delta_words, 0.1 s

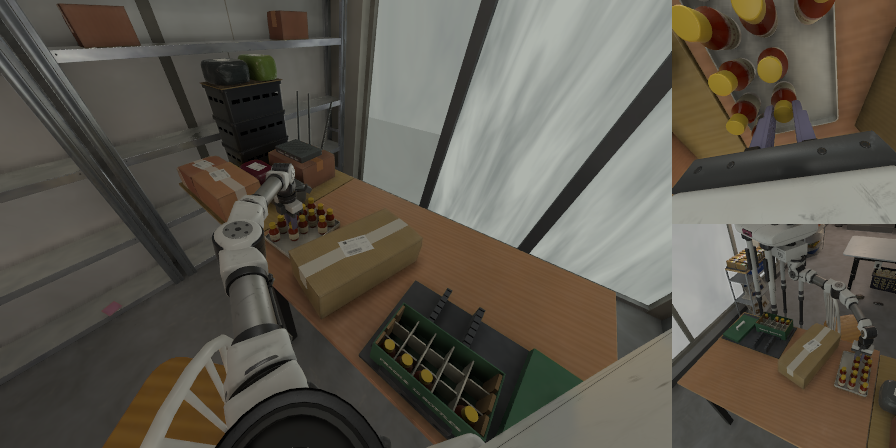R -175 585 664, 0 100 0, 73 0 -68, 24. Base. Head -21 41. Camera 669, 0 66 75, 100 0 0

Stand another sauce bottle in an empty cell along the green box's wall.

R up 11 tipaway 0 close 4 B500500500 E501500
